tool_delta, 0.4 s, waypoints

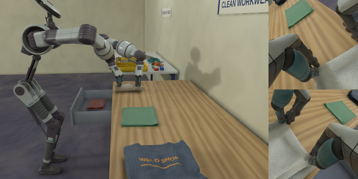R -134 538 1946, 2 99 16, 52 13 -85, 0, tips 21 46 154, 25 67 156, 6 64 154. L 29 540 1950, -1 99 16, -2 -16 99, 0, tips 22 -42 154, 33 -61 155, 7 -62 155. Base. Camera 1417, 0 29 96, 100 0 0

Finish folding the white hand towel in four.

R482531523505503500500t504530489i504478491m501493497 L499466522494500499500t503471489i496517492m500508495 B500500500
